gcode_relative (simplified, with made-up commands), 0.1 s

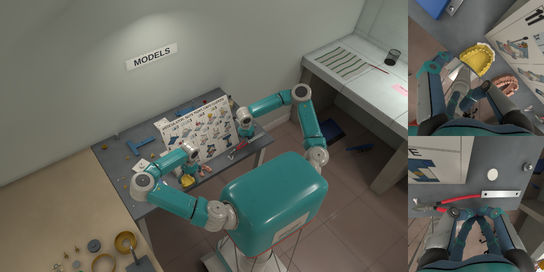R 427 -190 78, 1 -23 -97, -62 -77 17, 5, tips 0 -9 121, 10 0 122, 0 9 123, -8 0 122. L 379 203 68, 0 1 -100, 100 6 0, 20, tips 0 -22 82, 58 0 123, 0 -56 123, -58 0 123. Base. Camera -425 641 1474, 54 -35 -77, -53 -85 2

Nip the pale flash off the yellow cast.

T1 G91 G1 X0.0 Y0.0 Z0.0 A0.0 B0.0 C0.0 S0.0
T2 G91 G1 X3.0 Y1.8 Z-7.4 A0.0 B0.0 C0.0 S19.7
T2 M100 (thumb) 0.0 -1.0 0.0
